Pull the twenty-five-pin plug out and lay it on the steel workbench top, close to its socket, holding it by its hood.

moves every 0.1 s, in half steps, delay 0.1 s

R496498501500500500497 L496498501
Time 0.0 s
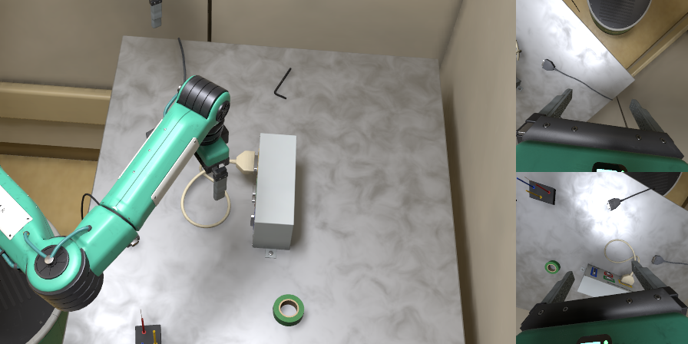C555 R492841484499600499448500585110e439808411 L454841594500600500448500585110e382797653

R501502509501504497500
R507512522501508494494
R515524540502516492500
R523536559503524491493
R528542570504528488500
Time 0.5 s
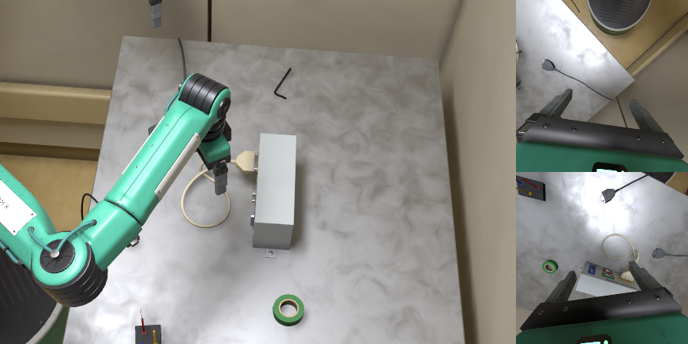C555 R495845490503600500455502589094e441807413 L454841594500600500448500585110e382797653

R533546574504530485494
R533546574503530483500
R532548573504530485494e539482551
R531548568506530484500e536484550
R531550564506532484500e537490555
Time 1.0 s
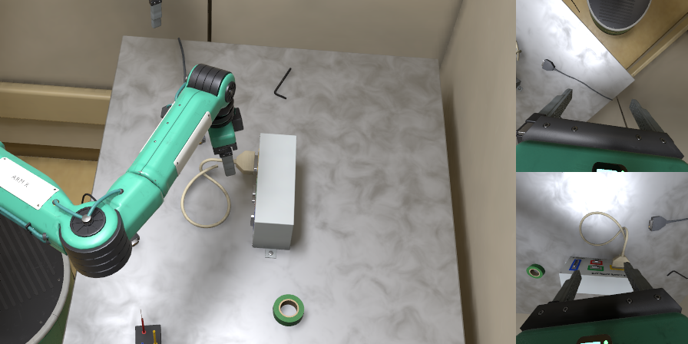C555 R503858509516599500480503598082e450802424 L454841594500600500448500585110e382797653

R531554557504528485500e536494558
R531558554504524488500 L498498501
R526552543503520491500
R517538529503514491500
R510520515503508493500
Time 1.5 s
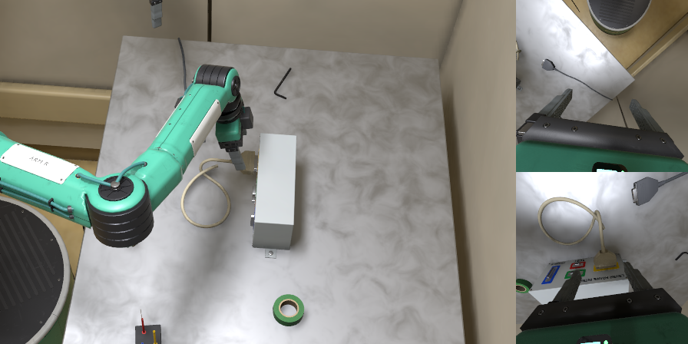C555 R511872522526597499503501600082e459801438 L454841594499600500448500585110e382797653

hold
R498498501
hold
hold
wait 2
R496496501
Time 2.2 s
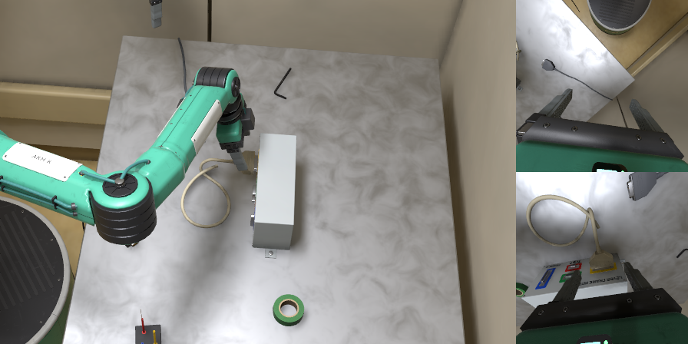C555 R512874523528596499505500600082e460802440 L454841594500600500448500585110e382797653

R496494501
hold
hold
R497500499
R503512501
R507526500
